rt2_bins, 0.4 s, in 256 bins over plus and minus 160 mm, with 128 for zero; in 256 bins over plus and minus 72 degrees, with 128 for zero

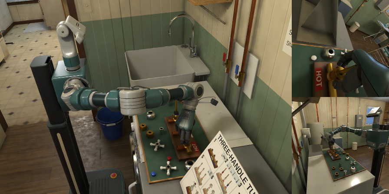R 549 -336 100, 0 1 -100, -56 -83 0, 42, tips 14 18 124, 24 75 125, 6 74 125, -10 41 58, -22 41 52. Base. Camera 296 -1163 903, 8 83 -55, 99 -13 -6

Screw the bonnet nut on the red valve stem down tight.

0 128 128 128 128 128 213 140 128 128 128 128 128 128 128 128 128 128 128 129 129 126 131 128 128 128
